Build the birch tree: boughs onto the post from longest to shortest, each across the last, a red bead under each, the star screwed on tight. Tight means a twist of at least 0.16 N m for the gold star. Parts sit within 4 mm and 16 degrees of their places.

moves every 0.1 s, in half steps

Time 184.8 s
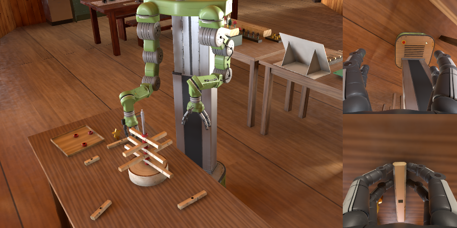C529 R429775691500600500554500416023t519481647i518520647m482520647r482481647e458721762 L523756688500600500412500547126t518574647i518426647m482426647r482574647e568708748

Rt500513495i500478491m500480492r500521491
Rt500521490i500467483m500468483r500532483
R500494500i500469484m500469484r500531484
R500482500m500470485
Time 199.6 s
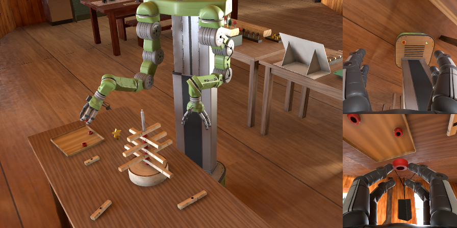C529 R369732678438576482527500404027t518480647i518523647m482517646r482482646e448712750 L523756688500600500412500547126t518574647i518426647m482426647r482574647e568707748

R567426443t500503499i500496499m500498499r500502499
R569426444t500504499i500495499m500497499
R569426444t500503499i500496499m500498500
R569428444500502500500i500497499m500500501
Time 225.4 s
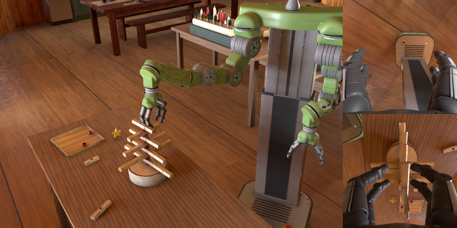C529 R471697601495600504427499431041t518471646i518529646m482529647r482471647e532660639 L647756596500600500412500548126t518574647i518426647m482426647r482574647e693711656

R543494593524482522500
R530508605526482523500e575532551
R512522609524482522500
R494532608523482524500
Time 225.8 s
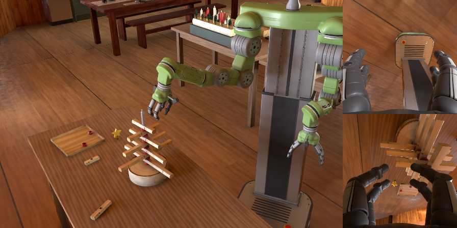C529 R475699622476596517437498422041t518471646i518529646m482529647r482471647e547667650 L648756596500600500412500548126t518574647i518426647m482426647r482574647e693710656

R476544603522484523500e537576545 Le498498499
R463552594519484519500
R449560586516488517500
R440562577512490516500
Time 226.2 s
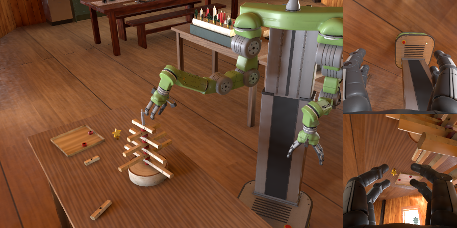C529 R466710641461589525446500416041t518471646i518529646m482529647r482471647e553682658 L648756596500600500412500548126t518574647i518426647m482426647r482574647e693710656

R433566566509492514500
R428566559507492513500
R425566555505492512500
R424568552506494510500
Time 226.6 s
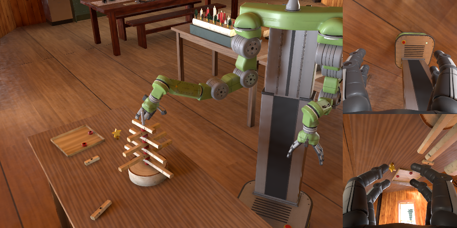C529 R450724653454585527450500413041t518471646i518529646m482529647r482471647e549690662 L648756596500600500412500548126t518574647i518426647m482426647r482574647e693710656

R424566552505494512500
R422566551505494512500
R424568552505492512500
R426564549503492511500e465504515
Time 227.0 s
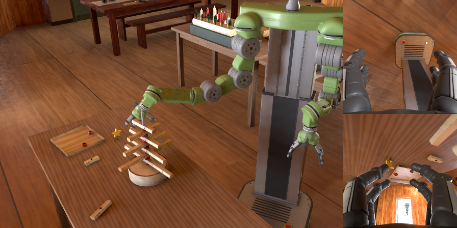C529 R434738663448580528454501411041t518471646i518529646m482529647r482471647e542694665 L648756596500600500412500548126t518574647i518426647m482426647r482574647e693710656

R435558545503494511500
R443548538502496510500
R461536527501496507500
R477520517
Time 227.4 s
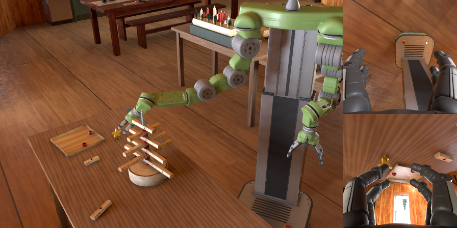C529 R423747670443577528456500410041t518471646i518529646m482529647r482471647e534694667 L647756596500600500412500548126t518574647i518426647m482426647r482574647e693710656

R493508510500498504500
hold
hold
hold
hold
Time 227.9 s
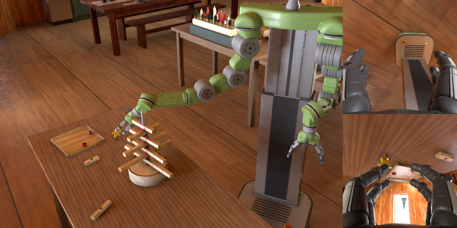C529 R422747670442577528457500410041t518471646i518529646m482529647r482471647e534694668 L648756596500600500412500548126t518574647i518426647m482426647r482574647e693710656

hold
R500498500
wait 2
R503498499
hold
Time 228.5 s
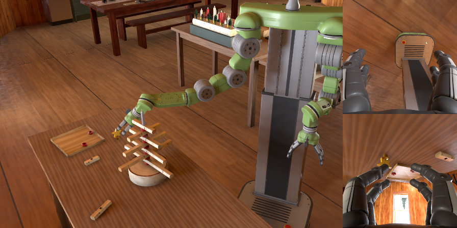C529 R422748670442576528457500410041t518471646i518529646m482529647r482471647e534694667 L648756596500600500412500548126t518574647i518426647m482426647r482574647e693710656

hold
B501498500
B504490500
B507479500
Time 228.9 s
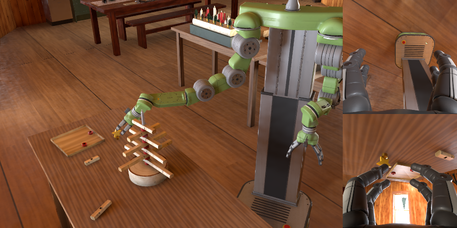C529 R420746670441576528457499410041t518471646i518529646m482529647r482471647e532694668 L646756596500600500412499548126t518574647i518426647m482426647r482574647e691710656

B511468500
B515459500
B518451501
B519446501
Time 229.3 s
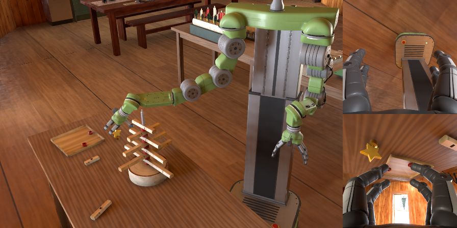C529 R401747673442576527457500410041t518471646i518529646m482529647r482471647e516694670 L627756599500600500412500548126t518574647i518426647m482426647r482574647e675710658

B520443501
B521442500
B520444500
B518448500
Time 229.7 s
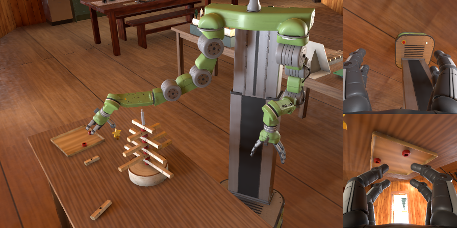C529 R376748677442577527457500410041t518471646i518529646m482529647r482471647e491694674 L602756603500600500412500548126t518574647i518426647m482426647r482574647e650710662

B516454501
B514461501
B511471500
B507482500
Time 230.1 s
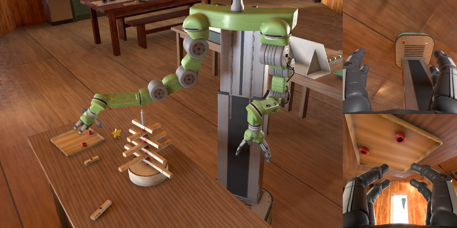C529 R360748679442577527457500410041t518471646i518529646m482529647r482471647e474694676 L586756605500600500412500548126t518574647i518426647m482426647r482574647e633710666

hold
hold
hold
hold
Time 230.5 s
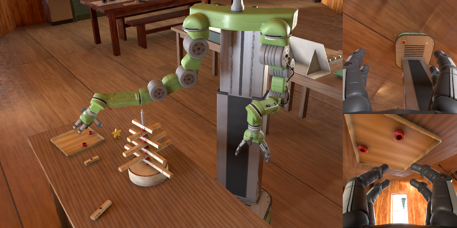C529 R360747679441576527457500410041t518471646i518529646m482529647r482471647e472694677 L587756605500600500412500548126t518574647i518426647m482426647r482574647e631710666

hold
hold
hold
hold
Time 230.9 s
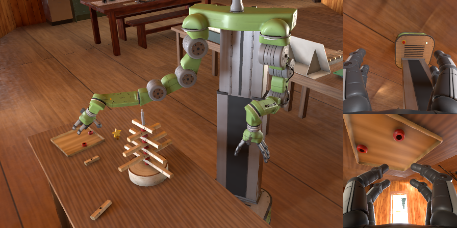C529 R359748679442577527457500410041t518471646i518529646m482529647r482471647e472694677 L585756605500600500412500548126t518574647i518426647m482426647r482574647e631710666

hold
hold
R502498501
R501510503
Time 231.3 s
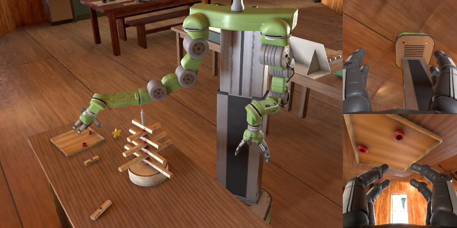C529 R359748679442576527457500410041t518471646i518529646m482529647r482471647e472694677 L586756605500600500412500548126t518574647i518426647m482426647r482574647e631710666

R500524504
R499542506
R498550508
R501546507
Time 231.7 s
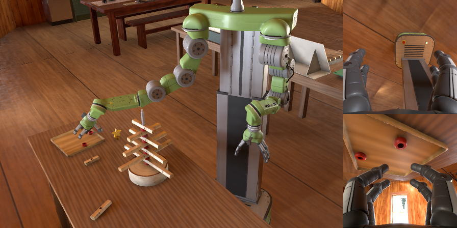C529 R359757680442577528457500410041t518471646i518529646m482529647r482471647e470695677 L586756605500600500412500548126t518574647i518426647m482426647r482574647e631710666

R503530504
R504514502500502500500
hold
R502496501
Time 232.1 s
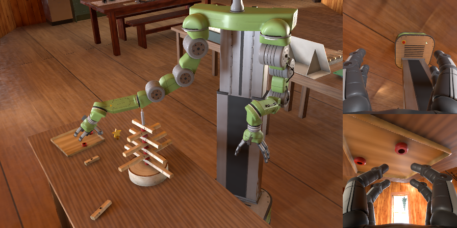C529 R359760681442577528456500410041t518471646i518529646m482529647r482471647e469696677 L586756605500600500412500548126t518574647i518426647m482426647r482574647e631710666

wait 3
R499508497
R497522496
R496538495
R496546495
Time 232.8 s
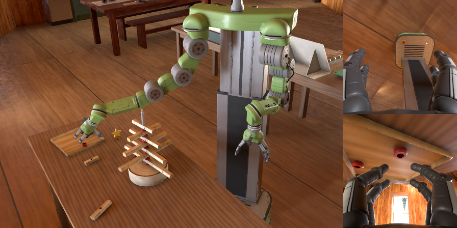C529 R358765680442577528456500410041t518471646i518529646m482529647r482471647e467695676 L586756605500600500412500548126t518574647i518426647m482426647r482574647e631710666

R499540497
R503526499
R504512502
hold
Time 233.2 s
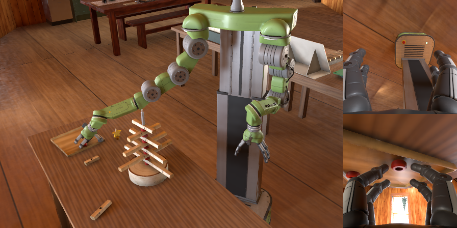C529 R357771679442577528456500410041t518471646i518529646m482529647r482471647e464694675 L586756605500600500412500548126t518574647i518426647m482426647r482574647e631710666

R504498502i500500501
Ri500500501
Rt500502500i500498501m500497500r500503500
Rt500508500i500495500m500495500r500505500
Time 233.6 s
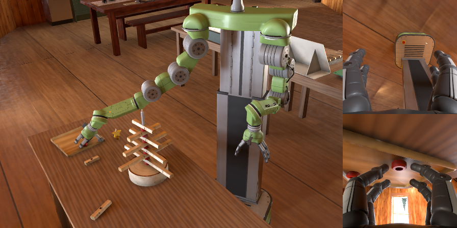C529 R358771679442577528456500410040t518472646i518528647m482528647r482472647e464694675 L586756605500600500412500548126t518574647i518426647m482426647r482574647e631710666

Rt500504500m500495500
Rt500504500i500495500m500495500r500505500
Rt500504500i500495500m500495500r500505500
Ri500495500m500496500
